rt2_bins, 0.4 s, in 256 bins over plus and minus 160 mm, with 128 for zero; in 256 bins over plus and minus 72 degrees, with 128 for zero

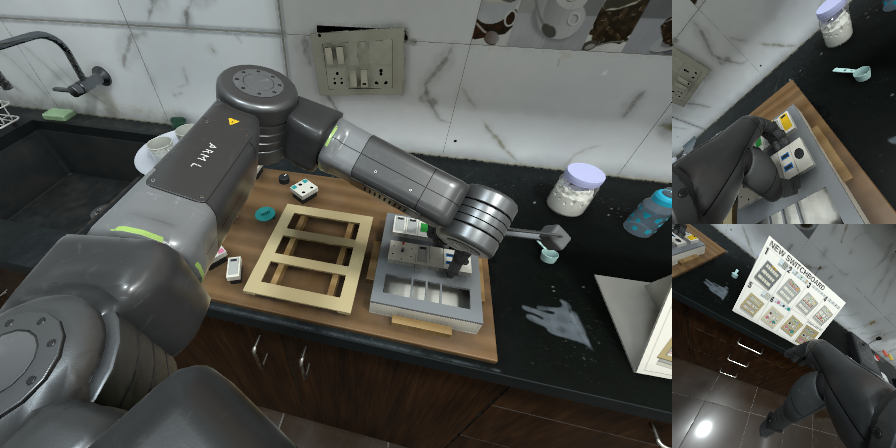R 308 -465 225, 0 0 -100, 97 24 0, 96, tips 15 -12 123, 21 106 124, 4 106 125, -13 107 122, -28 104 102. L 491 119 68, 1 0 -100, -91 -41 -1, 49, tips 15 -13 124, 24 -77 125, 5 -76 125, -10 -43 56, -22 -42 51. Base. Head 38 44. Camera 69 48 544, 54 44 -71, 61 -79 -2

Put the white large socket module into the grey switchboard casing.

0 128 128 128 128 128 128 0 128 128 128 128 128 128 128 128 128 128 128 128 128 128 128 129 144 148 128 128 133 106 129 129 128 128 127 128 129 126 128 128 130 134 128 130 132 128 128 128 128 128
